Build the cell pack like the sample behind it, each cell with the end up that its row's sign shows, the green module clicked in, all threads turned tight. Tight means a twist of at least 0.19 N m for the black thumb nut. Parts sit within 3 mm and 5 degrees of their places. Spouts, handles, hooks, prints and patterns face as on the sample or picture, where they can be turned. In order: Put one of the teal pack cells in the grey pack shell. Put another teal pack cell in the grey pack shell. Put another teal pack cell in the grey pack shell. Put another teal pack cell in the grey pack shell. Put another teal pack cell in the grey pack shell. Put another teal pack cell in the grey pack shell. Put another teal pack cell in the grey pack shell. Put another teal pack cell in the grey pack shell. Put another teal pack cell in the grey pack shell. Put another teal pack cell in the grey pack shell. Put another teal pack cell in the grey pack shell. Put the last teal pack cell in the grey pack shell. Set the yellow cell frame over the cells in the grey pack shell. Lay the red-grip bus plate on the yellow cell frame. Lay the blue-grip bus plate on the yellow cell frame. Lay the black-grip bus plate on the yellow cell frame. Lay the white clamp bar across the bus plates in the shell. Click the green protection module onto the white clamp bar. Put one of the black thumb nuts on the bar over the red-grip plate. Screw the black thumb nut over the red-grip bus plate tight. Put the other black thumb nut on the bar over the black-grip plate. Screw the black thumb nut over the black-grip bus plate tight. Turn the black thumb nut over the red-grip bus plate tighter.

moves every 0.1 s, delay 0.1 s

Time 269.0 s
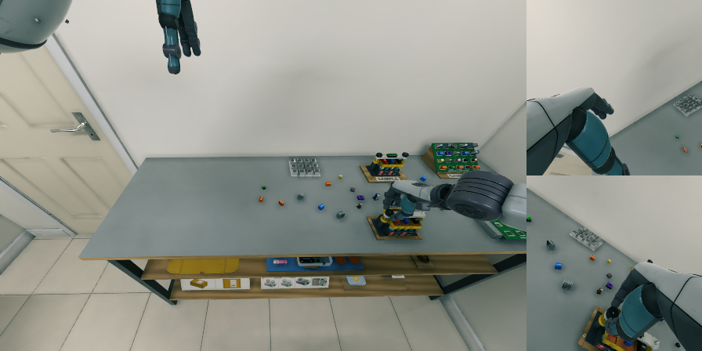C544 R609629344500600500499500600010t521537654i523581656m509554592e671538226 L458519367500600500500500400119t521514652i530370654m506370654e369531309

Rt501508498i501493498m500500497
Rt501509497i501493497m500499496
Rt501510498i501492498
Rm500500496
R500500500t501508498i501491498m500500496
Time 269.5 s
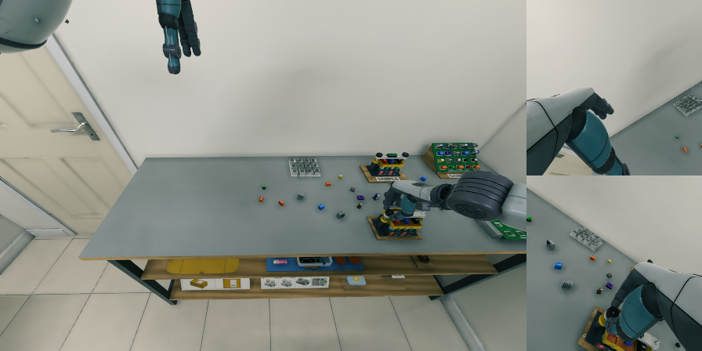C544 R609629344500600500499500600008t521538653i523580655m509554589e671538226 L458519367500600500500500400119t521514652i530370654m506370654e369531309

Rm500500496
Rm500500496
hold
Rm500500496
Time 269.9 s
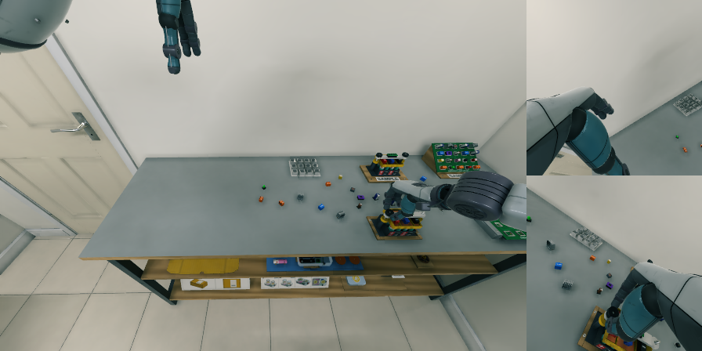C544 R609629344500600500499500600008t521538653i523580655m509554584e671538226 L458519367500600500500500400119t521514652i530370654m506370654e369531309

hold
hold
Rm500501498
hold
hold
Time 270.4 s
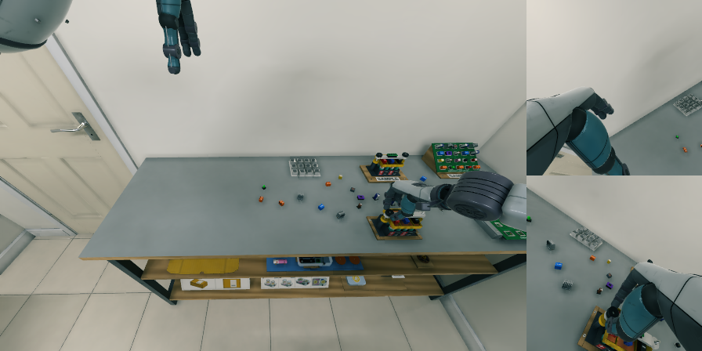C544 R609629344500600500499500600008t521538653i523580655m509554580e671538226 L458519367500600500500500400119t521514652i530370654m506370654e369531309

hold
Rt501503499i501497499m500500502
Rt500496500i500504500m500500503
Rt498496500i502505500m500500504
Rt492498500i508502500m500500503
Rt486503500i514497500m500500503
Rt483508500i515492500m500500503
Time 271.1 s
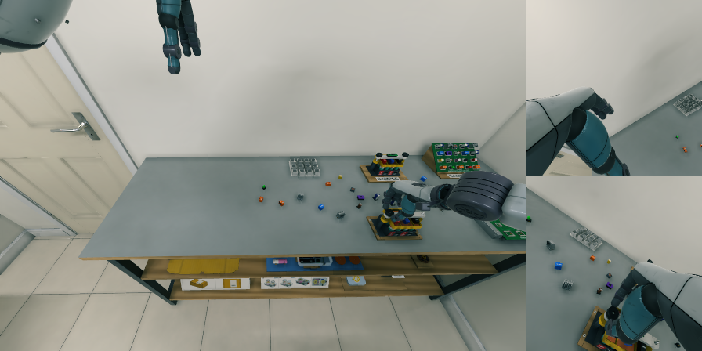C544 R609629344500600500499500600014t519535653i526584655m509555583e671538226 L458519367500600500500500400119t521514652i530370654m506370654e369531309

Rt488509500i510491500
Rt497510500i503491500
Rt505510500i497491499m500500501
Rt508510499i495491498m500500501
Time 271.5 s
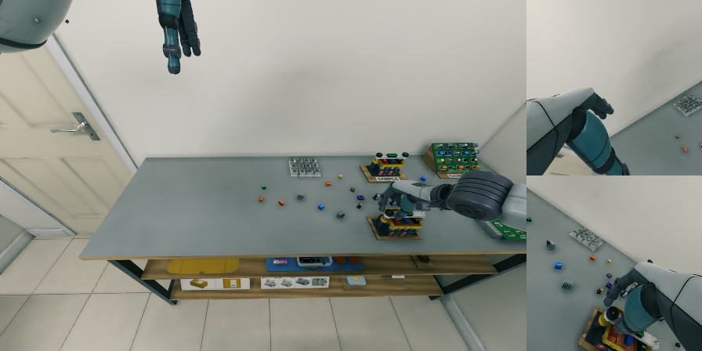C544 R609629344500600500499500600001t503543653i541575655m509555586e671538226 L458519367500600500500500400119t521514652i530370654m506370654e369531309

Rt508505500i496494498
Rt507503499i496496498m500500501
Rt508503499i495496498
Rt509502499i494497498
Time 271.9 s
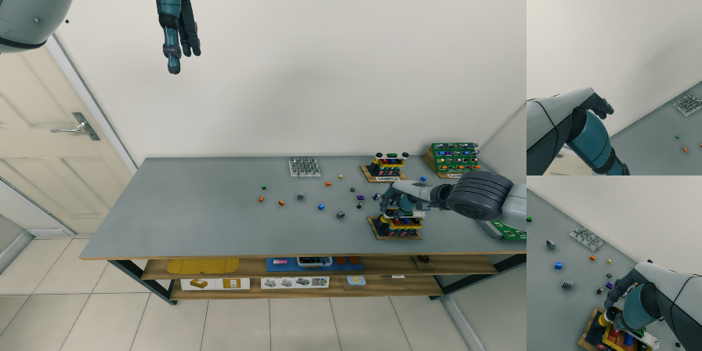C544 R609629344500600500499500600000t506546653i538572655m509555587e671538226 L458519367500600500500500400119t521514652i530370654m506370654e369531309

Rt511503499i493497498m500500501
Rt512503499i493496498
Rt512505498i493495498
Rt511506498i494494498
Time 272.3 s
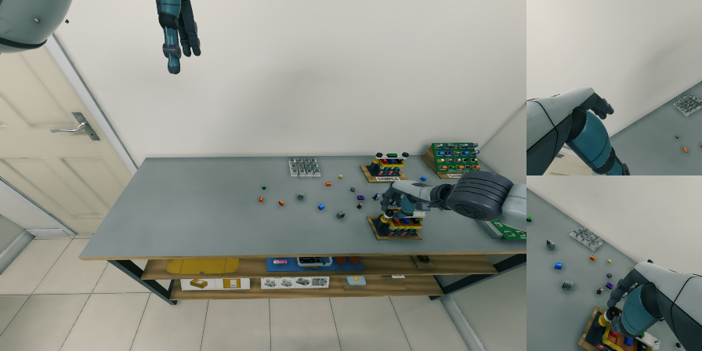C544 R609629344500600500499500600005t512541653i531578655m509555588e671538226 L458519367500600500500500400119t521514652i530370654m506370654e369531309

Rt509507498i496493498
Rt504498500i497502500
Rt502496500i499505500
Rt500495500
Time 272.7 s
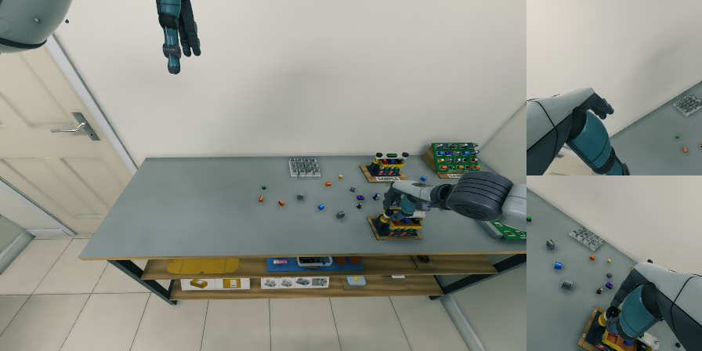C544 R609629344500600500499500600009t520538654i524580655m509555588e671538226 L458519367500600500500500400119t521514652i530370654m506370654e369531309

Rt495497500i505503500
Rt488502500i511498500
Rt483507500i515493500
Rt485510500i513491500
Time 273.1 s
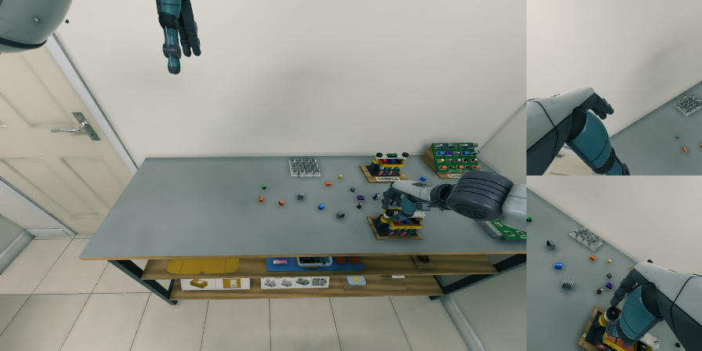C544 R609629344500600500499500600015t516534654i529584655m509555588e671538226 L458519367500600500500500400119t521514652i530370654m506370654e369531309

Rt493510499i506491499
Rt502510499i499491499
Rt508510499i495491498
Rt509505500
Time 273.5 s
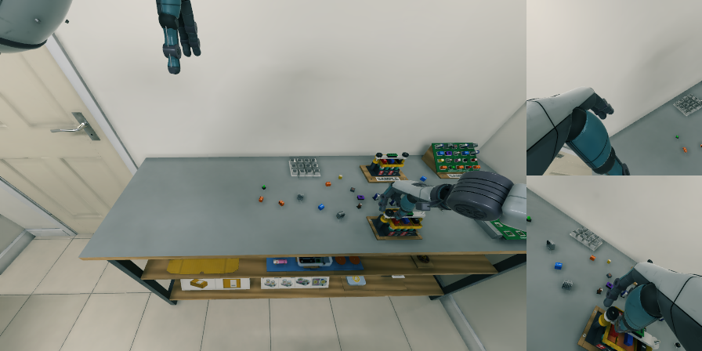C544 R609629344500600500499500600000t503545653i540573655m509555588e671538226 L458519367500600500500500400119t521514652i530370654m506370654e369531309

Ri496495498
Rt508503500i496496498
Rt509503499i494496498
Rt511502499i494497498
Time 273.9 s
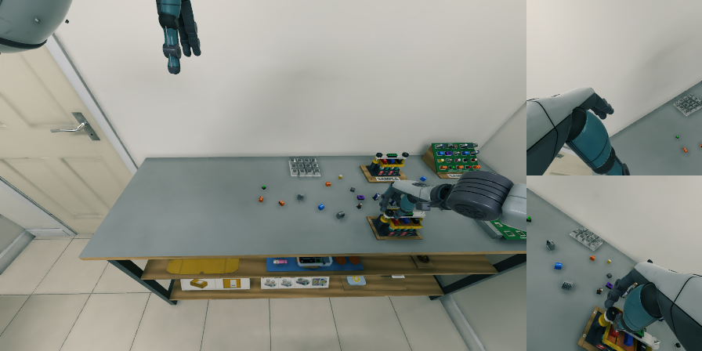C544 R609629344500600500499500600000t506546653i537573655m509555588e671538226 L458519367500600500500500400119t521514652i530370654m506370654e369531309

Rt512503499i493496498
Rt512504498i493495498
Rt511505498i493494498
Rt510507498i495493498
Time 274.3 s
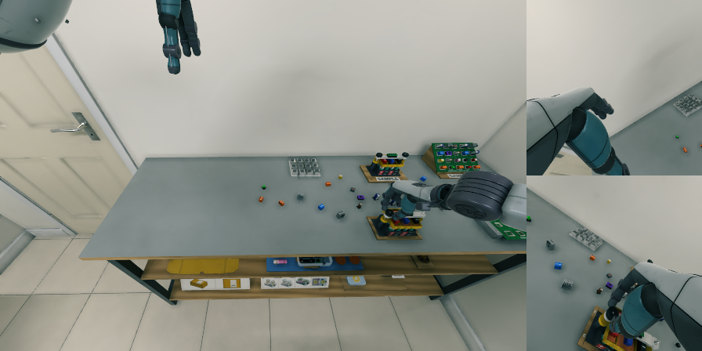C544 R609629344500600500499500600005t514540653i530578655m509555588e671538226 L458519367500600500500500400119t521514652i530370654m506370654e369531309

Rt505499500i496501500
Rt502497500i498504500
Rt501495500i499505500
Rt498497500i503504500
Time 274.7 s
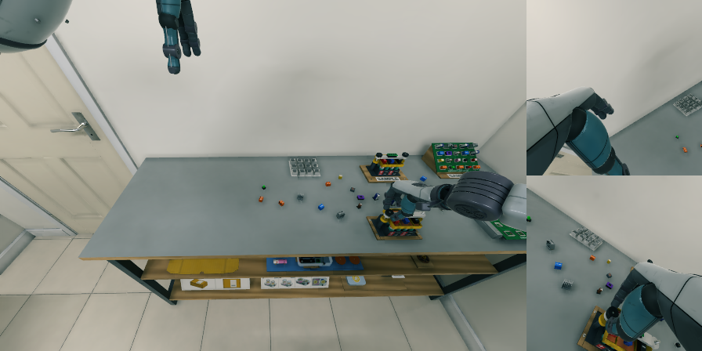C544 R609629344500600500499500600010t520537653i523581656m509555588e671538226 L458519367500600500500500400119t521514652i530370654m506370654e369531309

Rt491500500i509500500
Rt485505500i515495500
Rt484509500i515491500
Rt490509499i509491499
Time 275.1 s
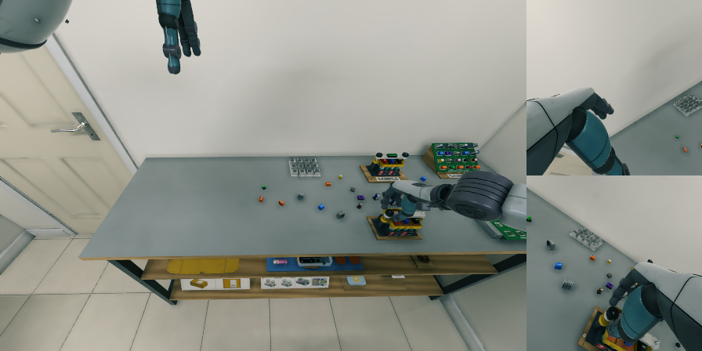C544 R609629344500600500499500600013t512536654i532583656m509555588e671538226 L458519367500600500500500400119t521514652i530370654m506370654e369531309

Rt499510499i502491499
Rt506510499i496491498
Rt508509499i495491498
Rt507504500i495495499
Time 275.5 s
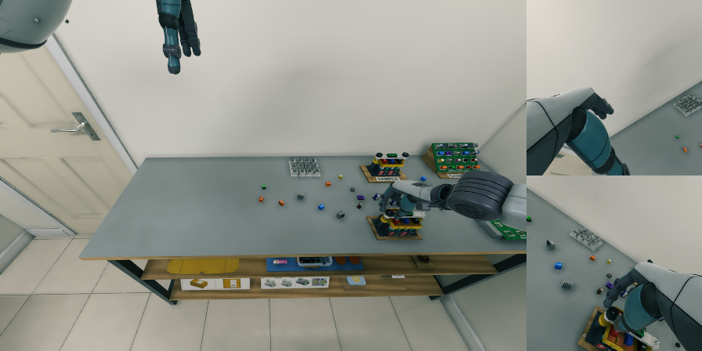C544 R609629344500600500499500600000t505546653i540572655m509555588e671538226 L458519367500600500500500400119t521514652i530370654m506370654e369531309

Rt508503500i496496499
Rt509502500i495497499
Rt510503499i494497498
Rt511503499i493497498
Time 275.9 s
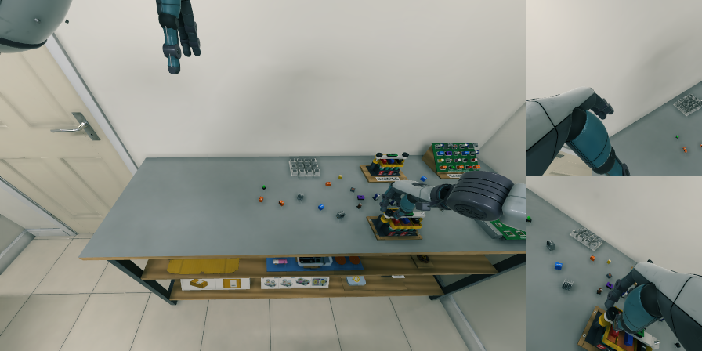C544 R609629344500600500499500600000t507545653i536574656m509555588e671538226 L458519367500600500500500400119t521514652i530370654m506370654e369531309

Rt512504498i493496497
Rt511505498i493495498
Rt510506498i494494498
Rt508507498
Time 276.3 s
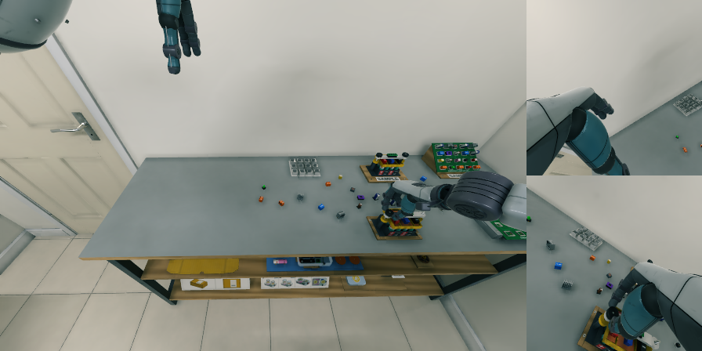C544 R609629344500600500499500600006t516540653i528579655m509555588e671538226 L458519367500600500500500400119t521514652i530370654m506370654e369531309

Rt503498500i497502500
Rt502495500i499505500
Rt500496500i501505500
Rt494498500i506502500
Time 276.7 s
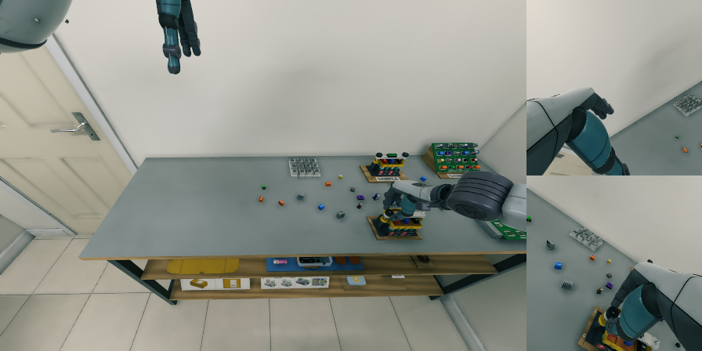C544 R609629344500600500499500600011t520537654i523581655m509555588e671538226 L458519367500600500500500400119t521514652i530370654m506370654e369531309

Rt487503500i513497500
Rt483508500i515492500
Rt487510500i512491500
Rt495510499i505492499
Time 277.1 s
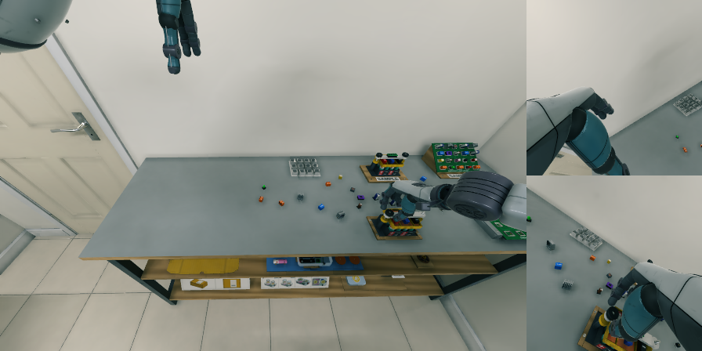C544 R609629344500600500499500600011t509537654i535581656m509555588e671538226 L458519367500600500500500400119t521514652i530370654m506370654e369531309

Rt503510499i498491499
Rt508510499i495491498
Rt508505500i495494499
Rt508503500
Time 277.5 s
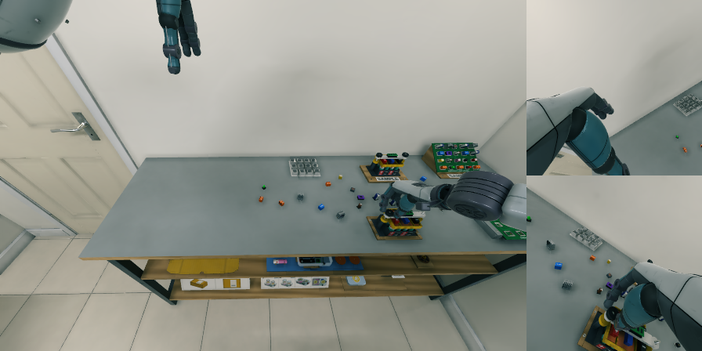C544 R609629344500600500499500600000t505547653i539572655m509555588e671538226 L458519367500600500500500400119t521514652i530370654m506370654e369531309

Rt508502500i495496498
Rt509502499i495497498
Rt511502499i494497498
Rt511503499i493496498
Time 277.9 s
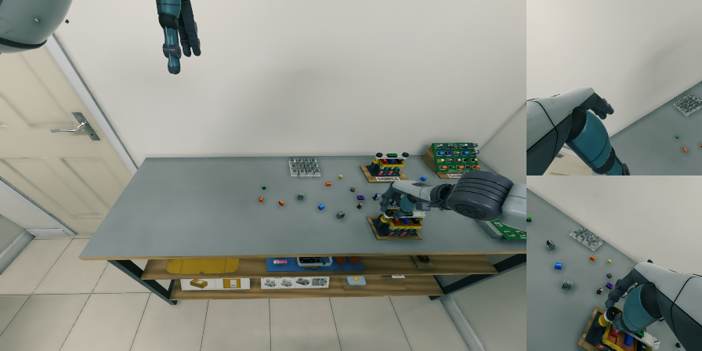C544 R609629344500600500499500600000t508544653i535574655m509555588e671538226 L458519367500600500500500400119t521514652i530370654m506370654e369531309

Rt512504498i493496498
Rt511506498i493494498
Rt510507498
Rt505499500i496501500
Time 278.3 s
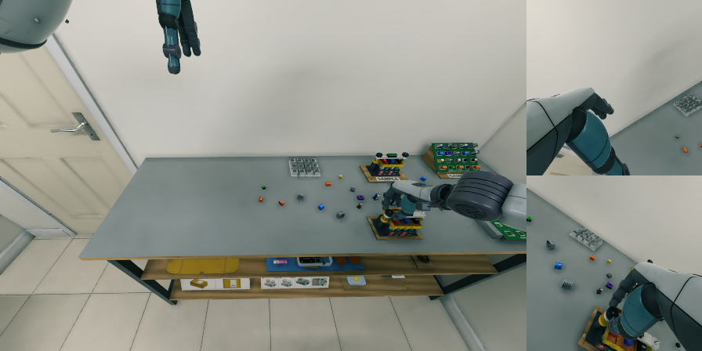C544 R609629344500600500499500600007t516539653i527579655m509555588e671538226 L458519367500600500500500400119t521514652i530370654m506370654e369531309

Rt503496500i499504500
Rt501495500i500505500
Rt497497500i504503500
Rt490501500i510499500
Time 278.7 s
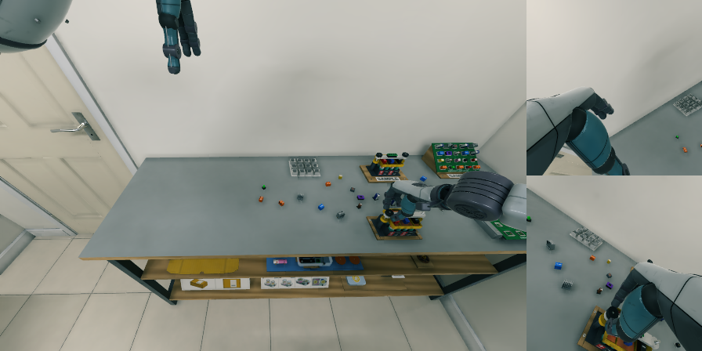C544 R609629344500600500499500600013t521536654i523582656m509555588e671538226 L458519367500600500500500400119t521514652i530370654m506370654e369531309

Rt484506500i515494500
Rt484510499i514491499
Rt491510499i508491499
Rt500510499i500492499
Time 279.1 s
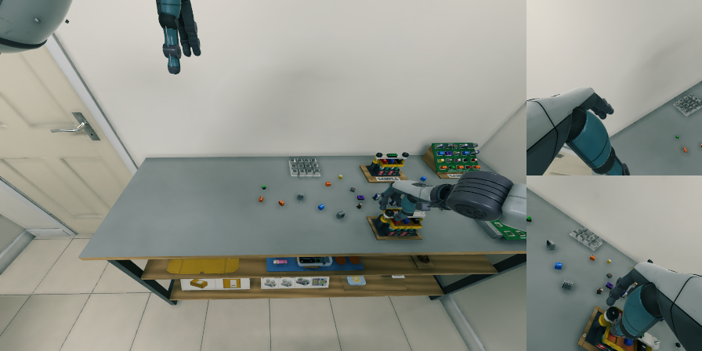C544 R609629344500600500499500600008t506539654i538579656m509555588e671538226 L458519367500600500500500400119t521514652i530370654m506370654e369531309

Rt507509500i496491499
Rt508508500i495492499
Rt507504500i496495499
Rt508503500i496496498
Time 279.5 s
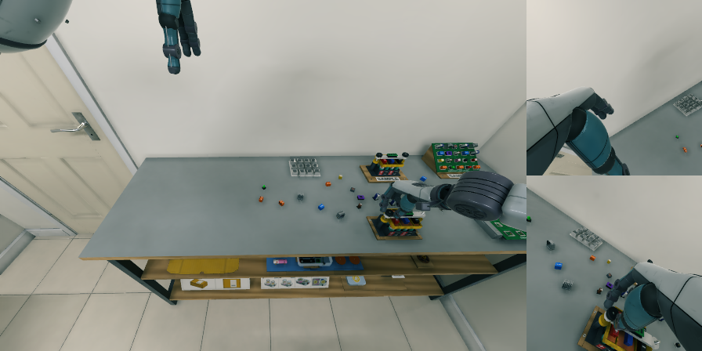C544 R609629344500600500499500600000t505547653i538572655m509555588e671538226 L458519367500600500500500400119t521514652i530370654m506370654e369531309

Rt509502500i495497498
Rt510502499i494497498
Rt512502499i493497498
Rt512503498i492496498
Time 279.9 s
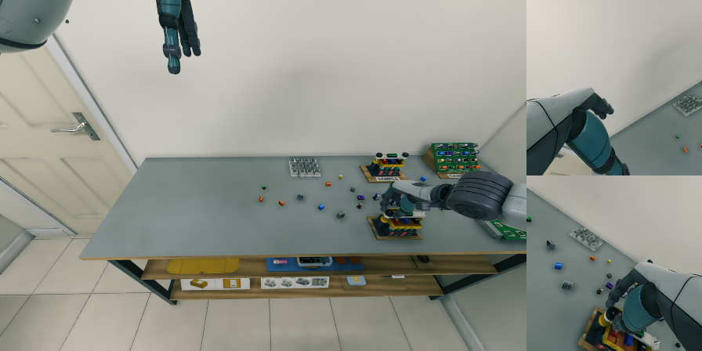C544 R609629344500600500499500600001t508544654i535575655m509555588e671538226 L458519367500600500500500400119t521514652i530370654m506370654e369531309

Rt512505498i493495498
Rt511507498i494494498
hold
Rt503497500i498503500
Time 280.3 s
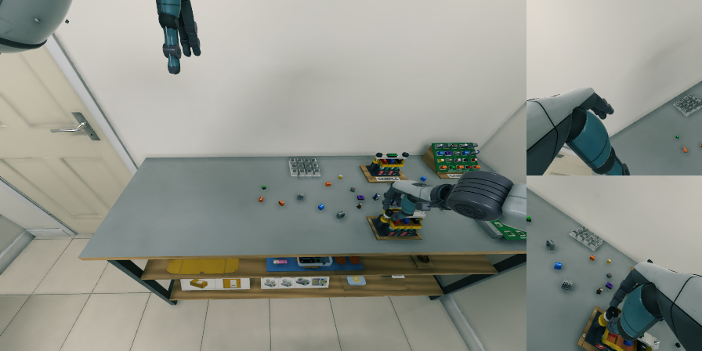C544 R609629344500600500499500600008t518539653i525579655m509555588e671538226 L458519367500600500500500400119t521514652i530370654m506370654e369531309

Rt502495500i500505500
Rt499495500i502504500
Rt493499500i508501500
Rt485504500i513496500
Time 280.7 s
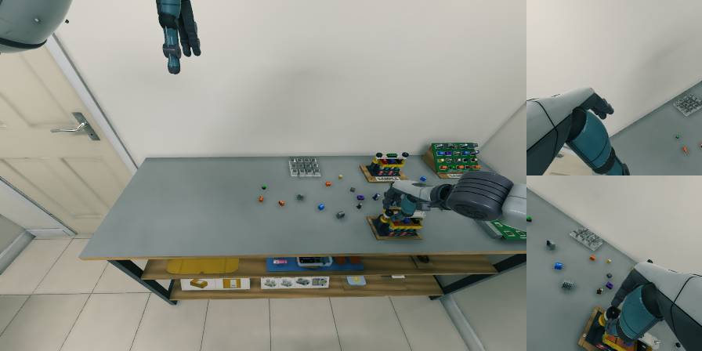C544 R609629344500600500499500600014t521535654i524583655m509555588e671538226 L458519367500600500500500400119t521514652i530370654m506370654e369531309

Rt483509500i515492500
Rt488510499i511491499
Rt497510499i503492499
Rt505510499i497491498
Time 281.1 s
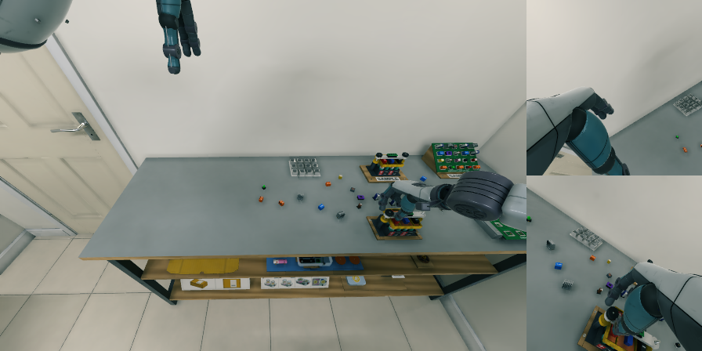C544 R609629344500600500499500600005t503541654i540577655m509555588e671538226 L458519367500600500500500400119t521514652i530370654m506370654e369531309

Rt508509499i494491498
Rt508504500i496494499
Rt508503500i496495499
Rt509503500i496496499
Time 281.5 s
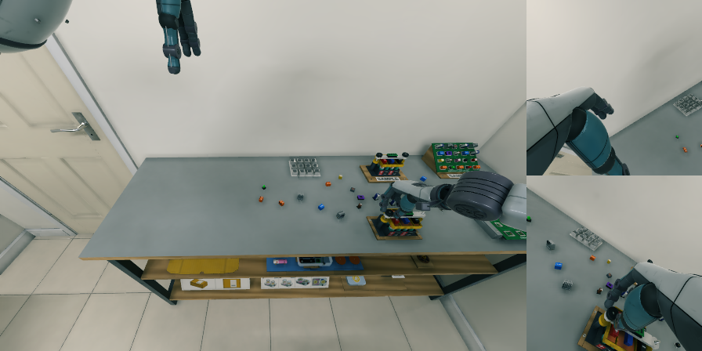C544 R609629344500600500499500600000t505547653i538572655m509555588e671538226 L458519367500600500500500400119t521514652i530370654m506370654e369531309

Rt509502499i494497498
Rt511503499i493497498
Rt512503498i492496497
Rt512505499i493495498
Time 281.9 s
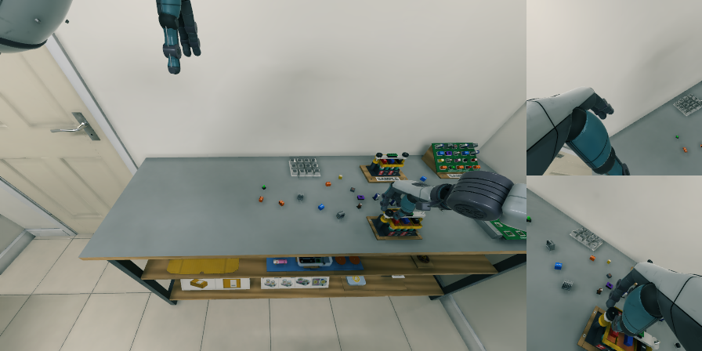C544 R609629344500600500499500600003t509543653i533576656m509555588e671538226 L458519367500600500500500400119t521514652i530370654m506370654e369531309

Rt511506498i494494498
Rt509507498
Rt504498500i497501500
Rt502496500i499504500
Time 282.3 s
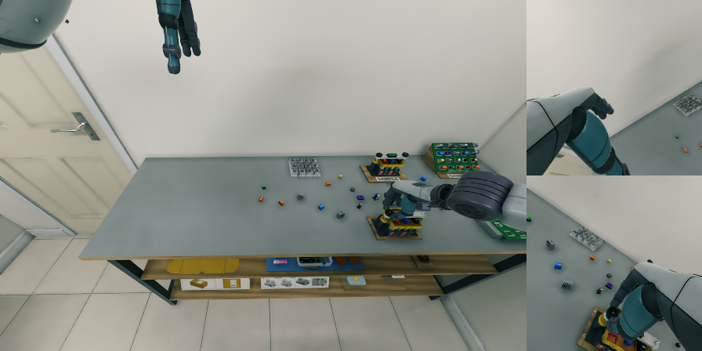C544 R609629344500600500499500600008t519539654i524579655m509555588e671538226 L458519367500600500500500400119t521514652i530370654m506370654e369531309

Rt500495500i500505500
Rt495497500i505503500
Rt488501500i511499500
Rt484507500i516493500
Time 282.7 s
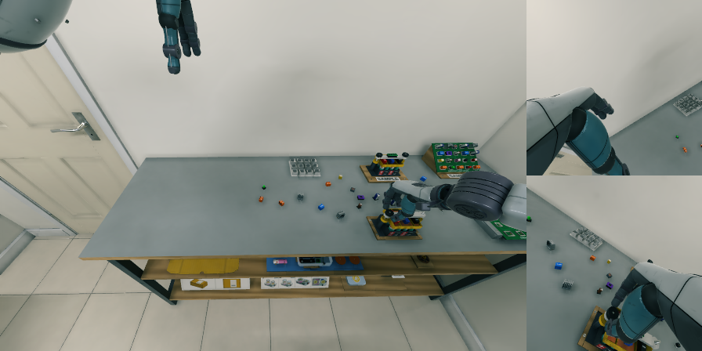C544 R609629344500600500499500600015t520534654i524584655m509555588e671538226 L458519367500600500500500400119t521514652i530370654m506370654e369531309

Rt486510500i514491500
Rt494510499i507491499
Rt502510499i499491498
Rt507510499i494491498
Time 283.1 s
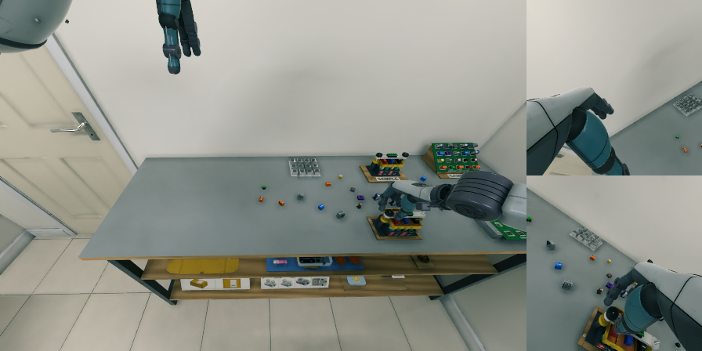C544 R609629344500600500499500600002t503542654i541575655m509555588e671538226 L458519367500600500500500400119t521514652i530370654m506370654e369531309

Rt508506500
Rt508504500i496495499
Rt508503500i496496499
Rt509503499i495496498
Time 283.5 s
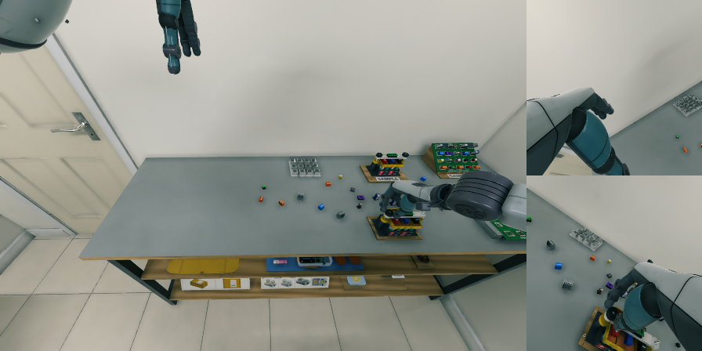C544 R609629344500600500499500600000t506546653i538573655m509555588e671538226 L458519367500600500500500400119t521514652i530370654m506370654e369531309

Rt510503499i493497498
Rt511503499i493496498
Rt512504498i493496498
Rt511506498i493495498
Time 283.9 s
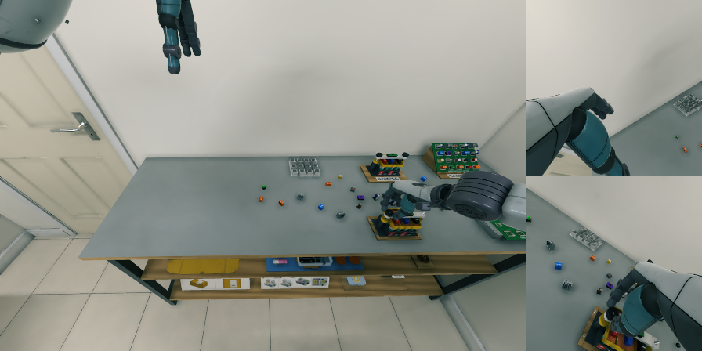C544 R609629344500600500499500600004t511541654i532577655m509555588e671538226 L458519367500600500500500400119t521514652i530370654m506370654e369531309

Rt510507498
Rt505499500i496501500
Rt502497500i498503500
Rt501495500i499505500
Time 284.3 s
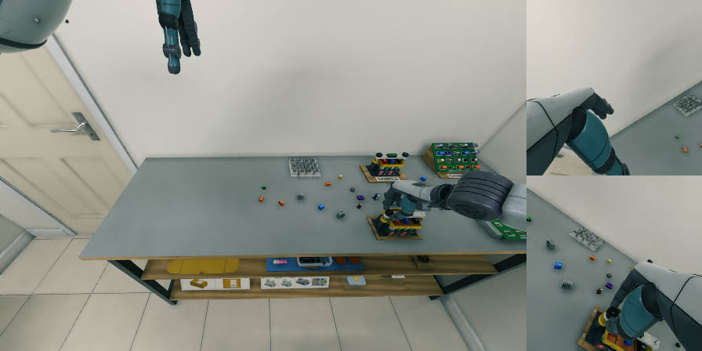C544 R609629344500600500499500600008t520538654i524580655m509555588e671538226 L458519367500600500500500400119t521514652i530370654m506370654e369531309

Rt498497500i503504500
Rt491500500i509501500
Rt485505500i514495500
Rt484509500i515491500
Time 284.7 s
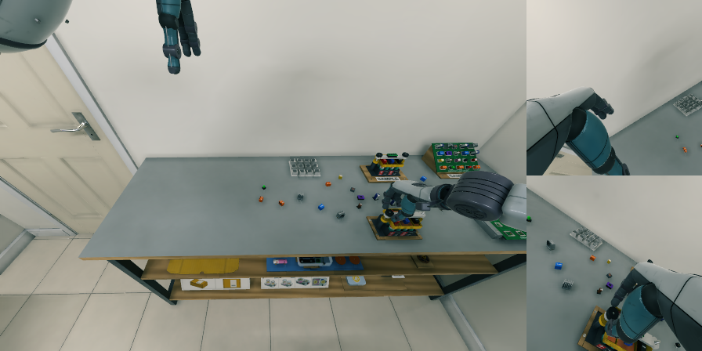C544 R609629344500600500499500600015t518534654i527584656m509555588e671538226 L458519367500600500500500400119t521514652i530370654m506370654e369531309

Rt490509499i509491499
Rt499510499i502491499
Rt506510499i496491498
Rt508509499i495491498
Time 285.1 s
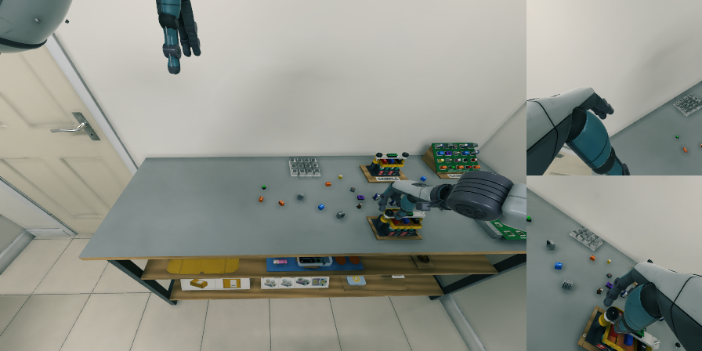C544 R609629344500600500499500600000t503544653i541574655m509555588e671538226 L458519367500600500500500400119t521514652i530370654m506370654e369531309

Rt507504500i496495499
Rt507503500
Rt507503500i496496499
Rt508503499i496496498
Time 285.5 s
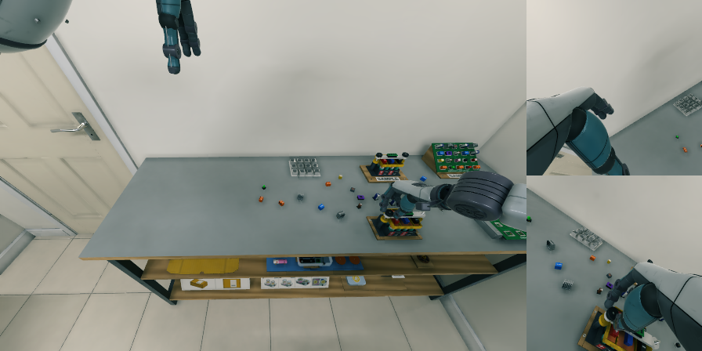C544 R609629344500600500499500600000t506546653i538573655m509555588e671538226 L458519367500600500500500400119t521514652i530370654m506370654e369531309

Ri495496498
Rt508504499
Rt508504499i496495498
Rt508505499i496495498
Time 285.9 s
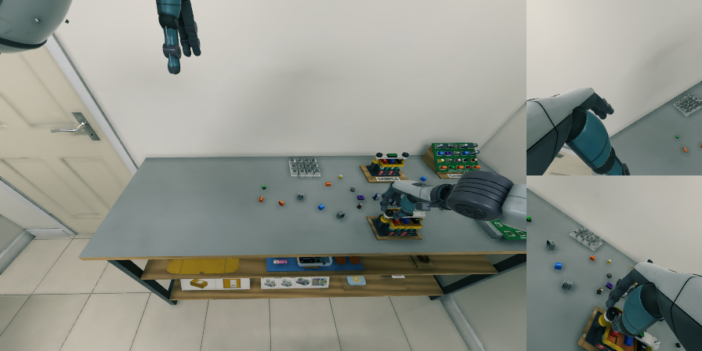C544 R609629344500600500499500600002t509543653i534575655m509555588e671538226 L458519367500600500500500400119t521514652i530370654m506370654e369531309

hold
Rt500498500i499502500
Rt498496500i502504500
Rt497496500i503504500
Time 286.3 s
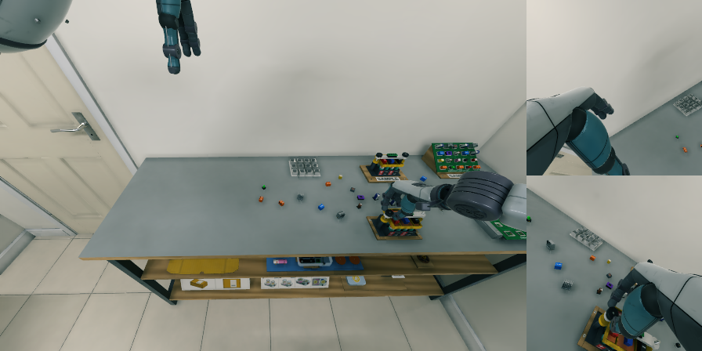C544 R609629344500600500499500600005t512541653i531578655m509555588e671538226 L458519367500600500500500400119t521514652i530370654m506370654e369531309

Rt496499500i505501500
Rt494502500i506498500
Rt493506500i507495500
Rt495506500i505494500
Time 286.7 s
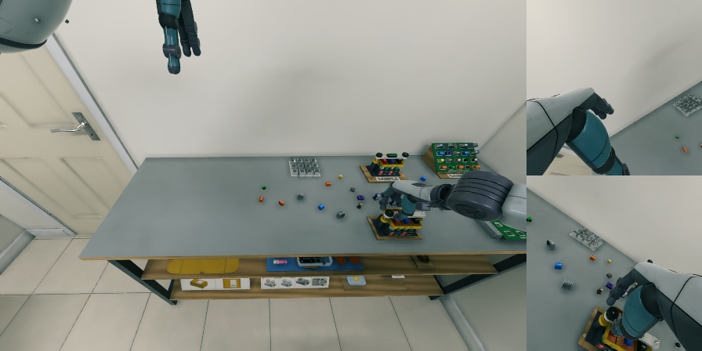C544 R609629344500600500499500600009t507538653i537580656m509555588e671538226 L458519367500600500500500400119t521514652i530370654m506370654e369531309

Rt499507500i501494499
Rt505508499i497492498
Rt507509499i494491498
Rt508505500i495494499
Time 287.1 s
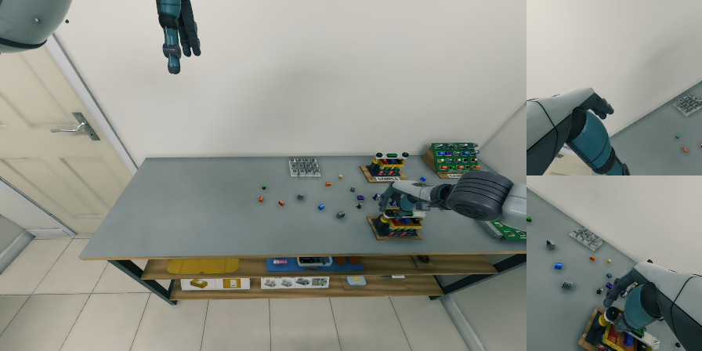C544 R609629344500600500499500600000t504546653i540573655m509555588e671538226 L458519367500600500500500400119t521514652i530370654m506370654e369531309

hold
hold
Ri498495499
hold
